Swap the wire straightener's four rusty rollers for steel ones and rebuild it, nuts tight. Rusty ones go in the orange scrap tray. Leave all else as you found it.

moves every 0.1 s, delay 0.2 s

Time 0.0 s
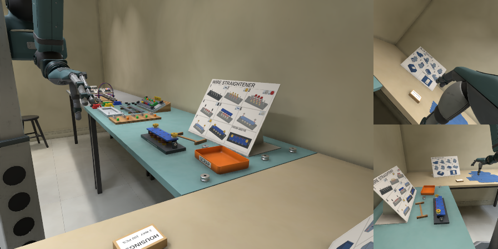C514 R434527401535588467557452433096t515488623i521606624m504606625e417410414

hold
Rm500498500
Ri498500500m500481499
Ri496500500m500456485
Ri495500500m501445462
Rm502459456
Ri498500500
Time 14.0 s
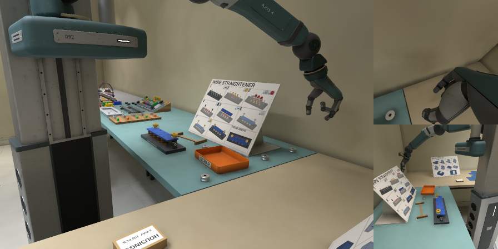C514 R612539444491593536590524463026t515519624i515575625m506544575e510447421

R500525500e500524500
R500526500e500526500
R500525500e500524500
R500522500e500521500
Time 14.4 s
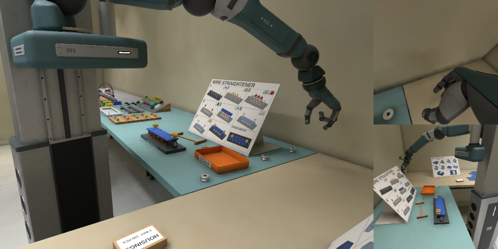C514 R612548444491593536590524463026t515519624i515575625m506544575e510455421

R500520500e500520500
R500521500e500521500
R500522499e500522500
R500522499e500521500
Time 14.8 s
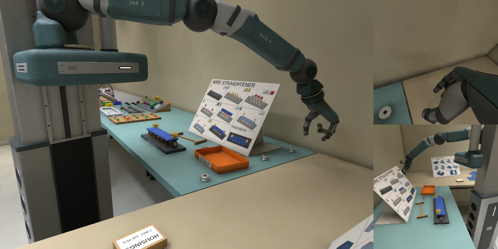C514 R612558444491593537590524463026t515519624i515575625m506544575e510465421

R500520500e500520500
R499520500e500519500
R500518500e500517500
R500513500e500513500
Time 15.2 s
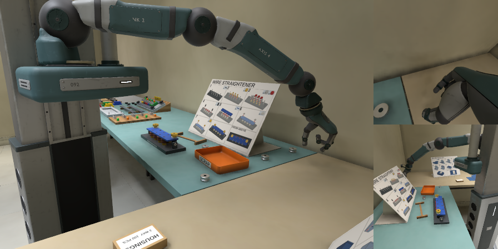C514 R612567444491593536590524463026t515519624i515575625m506544575e510474421

Re500506501
hold
hold
hold
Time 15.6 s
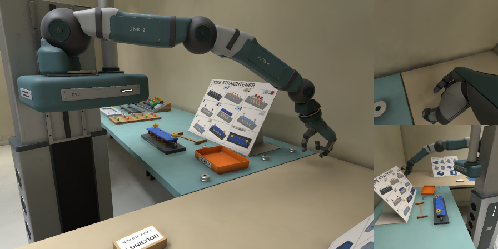C514 R612572444491593536590524463026t515519624i515575625m506544575e510480421

hold
R500502507501501500500
R500504516502501500500
R501505523502501500500
R501505527502500500500
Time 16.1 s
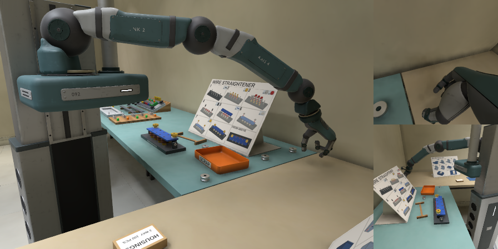C514 R612572445491592537590524463026t515519624i515575625m506544575e510480421

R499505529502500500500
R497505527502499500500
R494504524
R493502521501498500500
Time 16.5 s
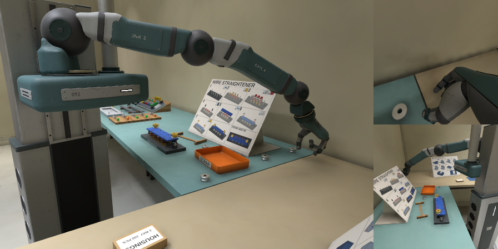C514 R612574456491591540589525463026t515519624i515575625m506544575e509488426

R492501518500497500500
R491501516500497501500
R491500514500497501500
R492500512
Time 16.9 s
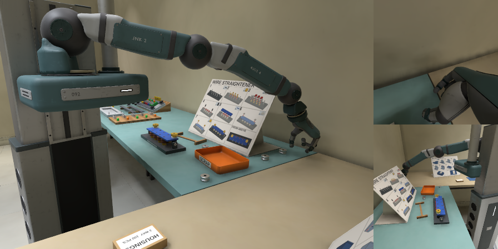C514 R610575465489591541590526466026t515519624i515575625m506544575e508490430

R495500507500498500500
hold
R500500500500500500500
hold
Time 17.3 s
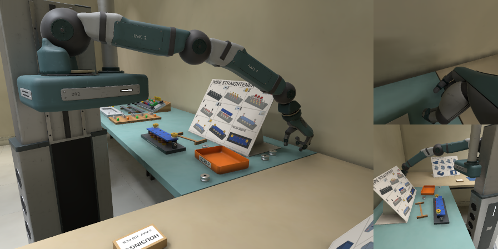C514 R607576470487591540591526469026t515519624i515575625m506544575e507487432

R500500499
R502500492500501500500
R504500484500502500500
R504499475499502499500
R502499470t500501500
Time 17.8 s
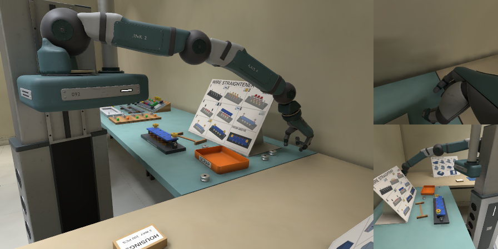C514 R607576469488591540591526468026t515519624i515575625m506544575e508487432

R496499467498500498500t500507499i500495499m500500499
R489499468497497497500t500501500i500500501
R480498475496494497500t501508499i501493499m500500498
R474498485496493498500t500498500i500501500m500500501
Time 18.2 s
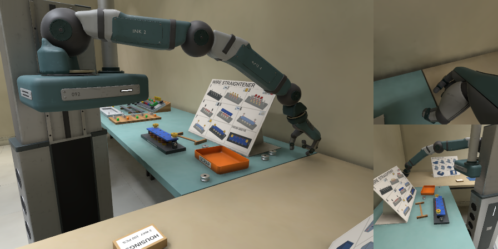C514 R607576457490592538591524466024t515520624i515574625m506544575e509479427

R474499498497493499500m500500501
R476500509498494499500
R480501515499494500500
R482501517499495501500
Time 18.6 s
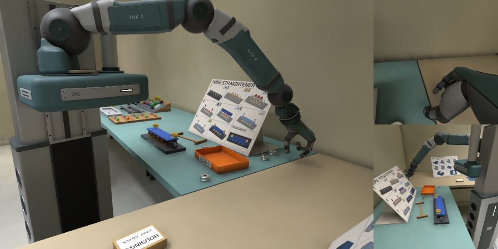C514 R598575450491594532595519473021t515522624i516573625m506544574e508464425

R483500517499495501500
R483500517499496500500
R485500516500496500500
R487501514500497500500
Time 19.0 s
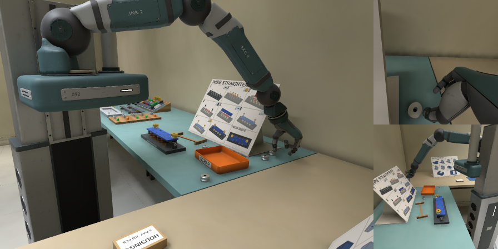C514 R590575457488595530596518481023t515521624i515574625m506544574e506459428

R492500509
R497500503500499501500
hold
hold
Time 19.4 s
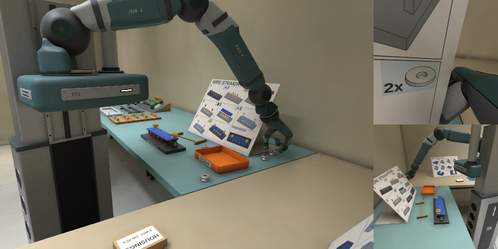C514 R585576462487595529597518485023t515521624i515574625m506544574e505457431

R500505500500500500500
R500509500t500503500i500497500m500500499
R500507500m499500500
Rt500504500i500496500m500500501
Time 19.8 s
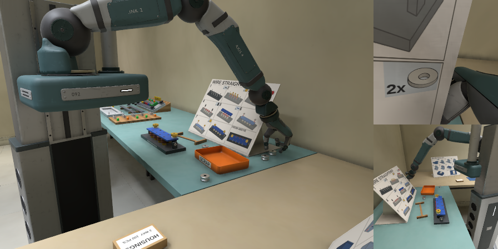C514 R585576463486595529597518485023t515521624i515574625m506544574e505458431

Rt500503500i500497500m500500501
Rt500503500i500497500
Ri500497500
Rt500503500i500497500
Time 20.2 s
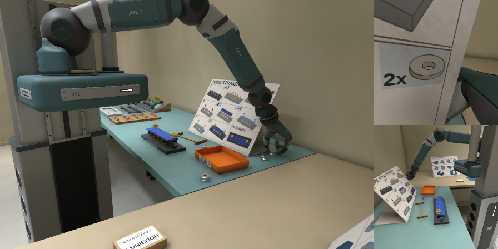C514 R585578463486595529597518485017t515524624i516570625m506543575e505459432

Rt500498500i500497500
Ri500497500
Rt500500501i499500500
Rt500506499i500496499m500500498
Rt501512498i501491498m500500497
Rt501514497i502488497m500500497
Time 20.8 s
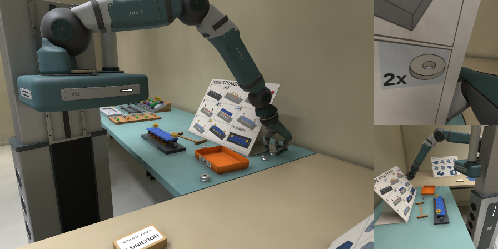C514 R585578463486595529597518485016t515524624i516566625m506543575e505459432

Rt501512497m500500497
Rt501512497m500500497
Ri501488497m500500497
Rm500500497
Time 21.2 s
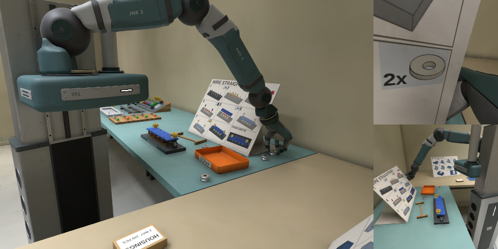C514 R585578463486595529597518485012t515528624i516565625m506544571e505459432

hold
R502495497m500500497
R504490492500501500500
R507486485500503500500m500500497
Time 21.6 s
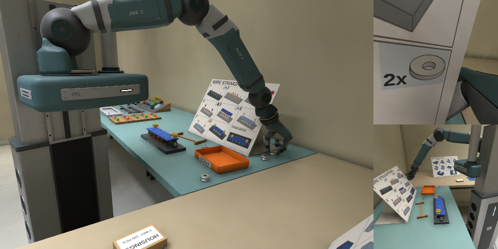C514 R585578463486595529597518485012t515528624i516565625m506544568e505459432

R507485478500504500500
R505483472500505500500
R499482468500505500500m500501498
R486481466500505500500
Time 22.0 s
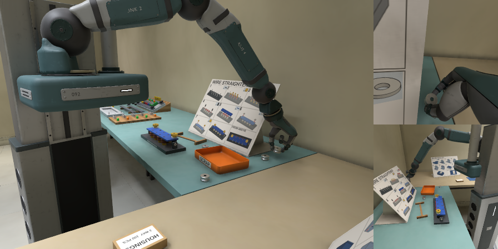C514 R587573457488595529597518481012t515528624i516565625m506544564e505455428

R473482464500505500500
R466483463499504500500
R464484463498502500500
R463487462496500500500
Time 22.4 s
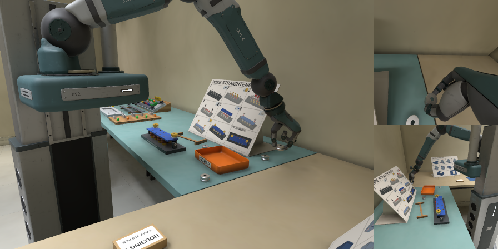C514 R584566445490595530595518475012t515528624i515565625m506545563e502444421

R462488460495498499500
R461489459494497499500
R461489459494497499500
R462489459494498499500
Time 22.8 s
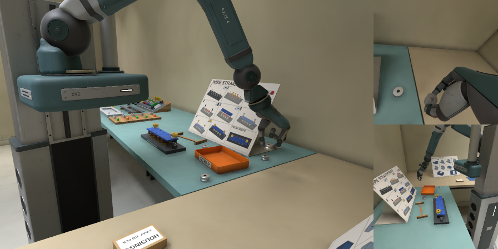C514 R566559427492596526595515473012t515528624i515565625m506545562e495430414

R462489458494499499500
R462490458494500499500
R462490459494500499500
R465491462494501499500
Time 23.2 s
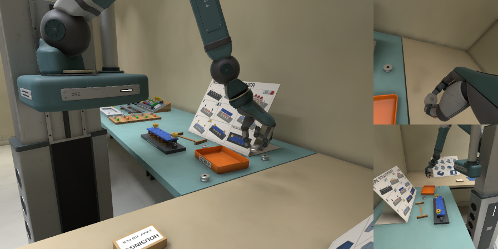C514 R549555410494598517596511474012t515528624i515565625m506545562e487420406

R468491465495502499500
R475493472496502499500
R483496480497502500500
R491498489
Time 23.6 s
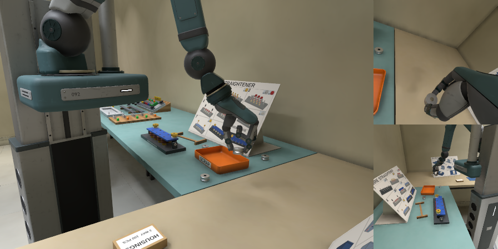C514 R534551394496600509596506472012t515528624i515565625m506545562e479414399

hold
hold
R500500499
hold
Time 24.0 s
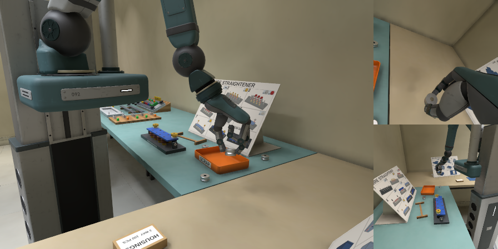C514 R529550389496600507595505470012t515528624i515565625m506545562e476412397

hold
B498500503
B494500512
B487500525
B480499539
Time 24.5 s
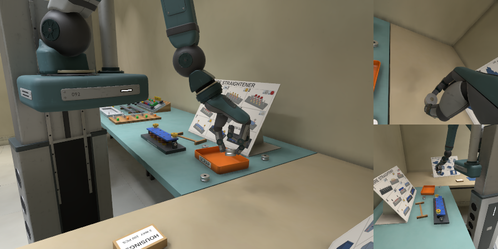C514 R529550389496600507595506470012t515528624i515565625m506545562e476412397

R499499502 B473499550
B468498559
B464498567
B461497573
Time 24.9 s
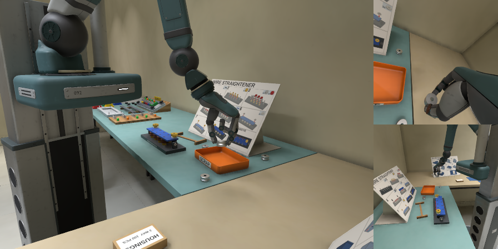C514 R525550410495600506598506482012t515528624i515565625m506545562e473412409

R500499501500500499500 B459497576
B458497576
R499500500 B459497574
B461497571
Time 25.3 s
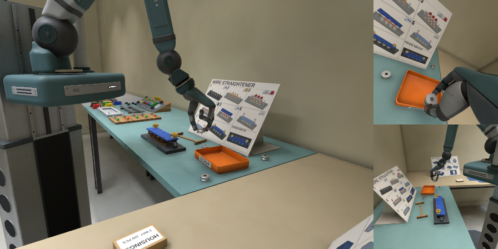C514 R512549446495600505600505505012t515528624i515565625m506545562e461412432

B465498566
B469498557
R501500499 B474499547
B481499535
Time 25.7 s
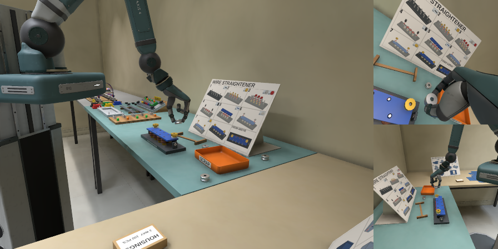C514 R491550475494600504597505525012t515528624i515565625m506545562e445412452

R501500499 B488499523
B495499511
R501500499
hold
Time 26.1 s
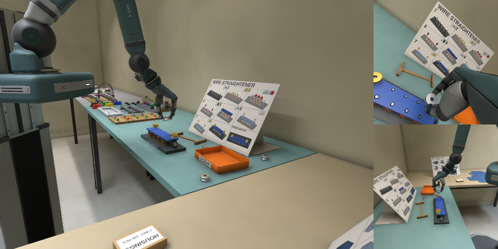C514 R480550487494600503594505534012t515528624i515565625m506545562e434412461

hold
hold
hold
hold
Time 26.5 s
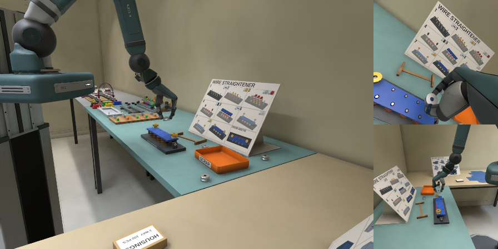C514 R481550487494600503594505534012t515528624i515565625m506545562e434412461

R502502492501503500500
R505504482501507501500
R508507472502512501500
R511508464503515501500
